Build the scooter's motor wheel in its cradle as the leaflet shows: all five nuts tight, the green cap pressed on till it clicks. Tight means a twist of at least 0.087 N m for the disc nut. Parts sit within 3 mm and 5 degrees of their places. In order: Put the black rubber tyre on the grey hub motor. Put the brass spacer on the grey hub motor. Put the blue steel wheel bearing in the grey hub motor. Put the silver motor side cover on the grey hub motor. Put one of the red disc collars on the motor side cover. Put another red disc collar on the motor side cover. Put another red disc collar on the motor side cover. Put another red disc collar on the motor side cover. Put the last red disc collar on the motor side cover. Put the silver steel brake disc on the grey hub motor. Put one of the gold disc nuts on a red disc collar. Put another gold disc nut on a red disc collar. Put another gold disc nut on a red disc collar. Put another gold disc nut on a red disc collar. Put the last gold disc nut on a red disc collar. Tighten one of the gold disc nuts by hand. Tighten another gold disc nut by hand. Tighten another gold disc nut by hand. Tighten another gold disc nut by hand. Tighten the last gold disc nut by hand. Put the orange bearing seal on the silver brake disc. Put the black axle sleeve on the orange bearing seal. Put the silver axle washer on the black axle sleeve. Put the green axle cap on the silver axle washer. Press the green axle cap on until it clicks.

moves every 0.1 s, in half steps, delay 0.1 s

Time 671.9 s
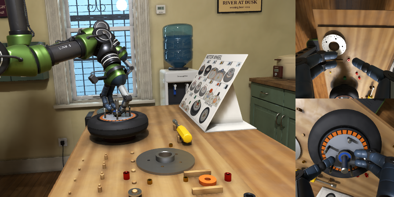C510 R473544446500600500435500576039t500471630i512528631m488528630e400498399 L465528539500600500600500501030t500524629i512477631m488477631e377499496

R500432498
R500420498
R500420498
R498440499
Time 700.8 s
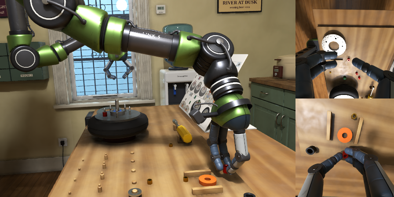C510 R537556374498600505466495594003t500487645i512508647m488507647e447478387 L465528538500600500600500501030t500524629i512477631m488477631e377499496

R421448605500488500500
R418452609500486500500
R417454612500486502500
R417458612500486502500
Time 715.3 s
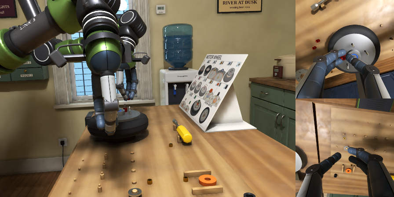C510 R482528354500600500472500596016t500483646i512516647m488516646e395499384 L482532447502600505452505412001t500510646i512494647m488489647e409493485

L499512482
L499506494498504499500
hold
L498500500
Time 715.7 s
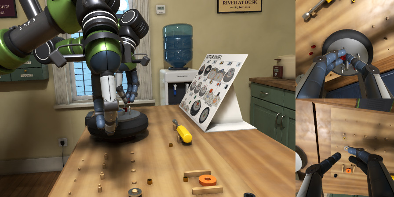C510 R481528354500600500472500596016t500483646i512516647m488516646e395499384 L482533443503600505448505415001t500510646i512494647m488489647e410493484

hold
hold
L500506502
L501514504
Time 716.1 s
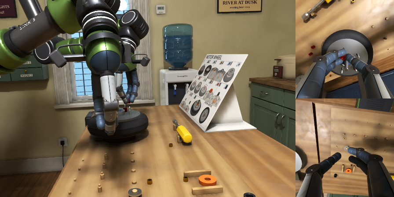C510 R482528354500600500472500596016t500483646i512516647m488516646e395499384 L482534443503600504448505415001t500510646i512494647m488489647e410493484

L501518504
L501516504
L500514502i500501499
L499510502
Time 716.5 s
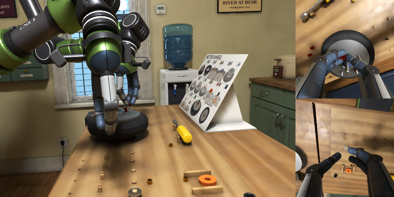C510 R482528354500600500472500596016t500483646i512516647m488516646e395499384 L483536443503600504448505415001t500510646i512494647m488489647e410493484

L498508500
hold
hold
hold
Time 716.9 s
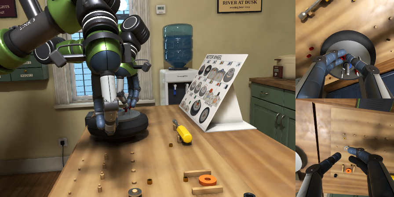C510 R482528354500600500472500596016t500483646i512516647m488516646e395499384 L483538443503600504448505415001t500510646i512494647m488489647e410493484

hold
hold
hold
L497498503
hold
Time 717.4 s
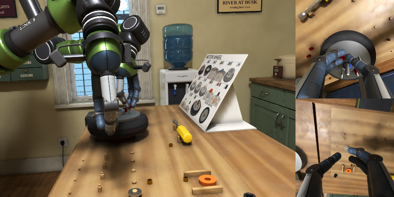C510 R482528354500600500472500596016t500483646i512516647m488516646e395499384 L483538443503600504448505415001t500510646i512494647m488489647e410493484

hold
L499508502
L499516502
L499526502
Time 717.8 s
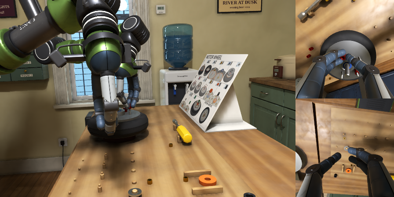C510 R482528354500600500472500596016t500483646i512516647m488516646e395499384 L483539443503600504448505415001t500510646i512494646m488490647e410493484

L499528502502500500500
L497524503
L497516503
L497510503
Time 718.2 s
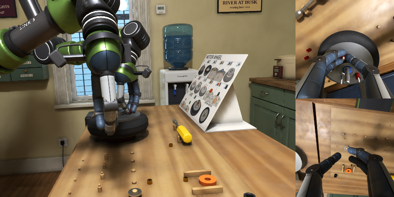C510 R481528354500600500472500596016t500483646i512516647m488516646e395499384 L483543443503600505448506415001t500510646i512494646m488490647e409493484

hold
hold
Lt500497498i500501500m500505498
Lt500499500m500502500
Lt500501500i500499500m500499500
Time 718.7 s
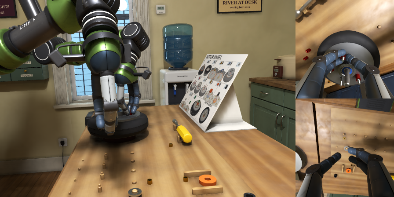C510 R481528354500600500472500596016t500483646i512516647m488516646e395499384 L483543443503600505448506415001t500510645i512494647m488490647e409493484

Lt500502500i500498500m500498500
Lt500504500i500496500m500496500
Lt500505500i500495500m500495500
Lt500507500i500490500m500493499
